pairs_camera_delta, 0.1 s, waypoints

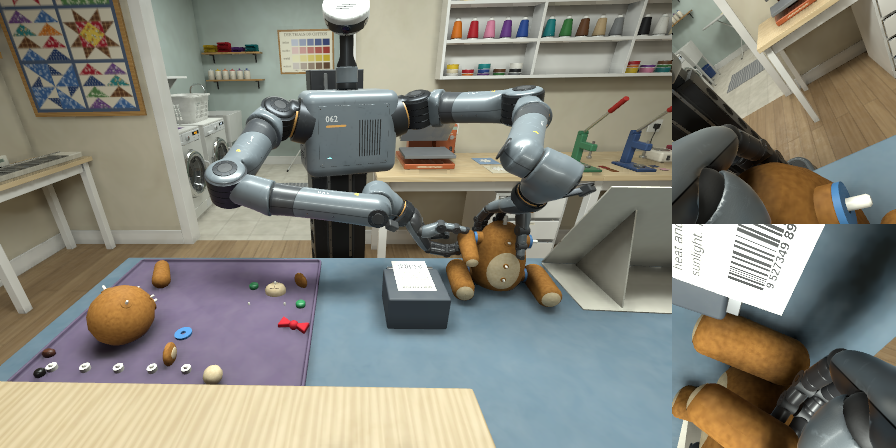R 296 35 769, 97 3 -26, 16 75 65, 32, tips 17 19 124, 26 69 124, 6 68 124, -14 43 56. L 390 40 758, 5 90 44, 22 42 -88, 95, tips 15 10 123, 28 -100 125, 6 -104 124, -17 -98 122. Base. Camera 469, -2 -91 -42

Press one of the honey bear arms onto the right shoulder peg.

R: position x=-2 y=+2 z=+0 rotation rx=-0.7 ry=+0.4 rz=+0.0 grip=-15 thumb thumb_x=+5 thumb_y=+49 thumb_z=-22 index index_x=-2 index_y=-23 index_z=-8 middle middle_x=+0 middle_y=-22 middle_z=-10 ring ring_x=+0 ring_y=-1 ring_z=+1 | L: position x=+0 y=+10 z=+5 rotation rx=-0.5 ry=-0.1 rz=-0.1 grip=-15 thumb thumb_x=+3 thumb_y=-58 thumb_z=-2 index index_x=-2 index_y=+31 index_z=+1 middle middle_x=+0 middle_y=+19 middle_z=+0 ring ring_x=+0 ring_y=+6 ring_z=+1 | base forward=+0 left=+0 turn_left=+0.1
